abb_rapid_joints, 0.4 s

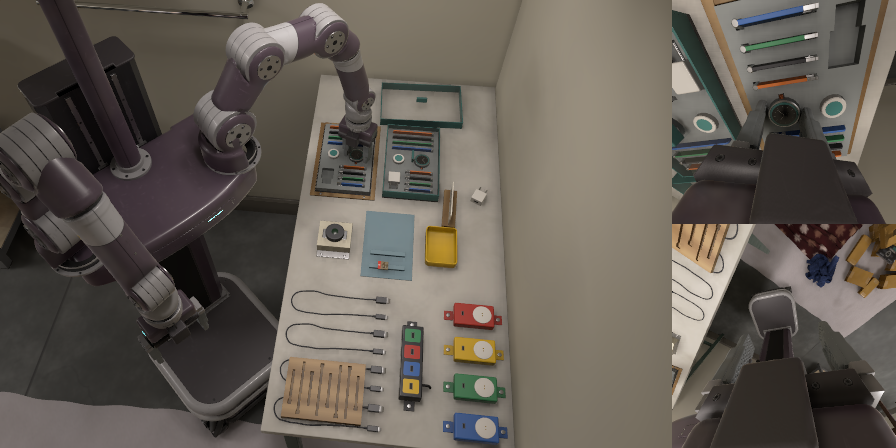R joints -10 1 30 122 1 27 9, 320 -135 1053, 0 0 -100, 0 -100 0, 94. L joints 85 36 49 78 0 16 -152, 87 557 851, 0 0 -100, -92 -39 0, 49. Torso joints 798. Base. Camera 853 -194 2146, -41 36 -84, 66 75 0
T_ROB_R: MoveAbsJ [-9.8,1.4,29.7,121.6,0.7,27.5,9.2], vmax, fine, tool0;
T_ROB_R: g_MoveTo 94.0;
T_ROB_L: MoveAbsJ [85.1,36.0,49.5,78.4,-0.2,16.0,-152.1], vmax, fine, tool0;
T_ROB_L: g_MoveTo 49.3;
Set_torso [798.0];
Set_base [0.0,0.0,0.0];

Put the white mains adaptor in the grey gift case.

T_ROB_L: MoveAbsJ [83.7,31.2,48.6,81.5,0.1,18.5,-151.0], vmax, fine, tool0;
T_ROB_L: g_MoveTo 46.3;
Set_base [-0.3,0.0,0.0];
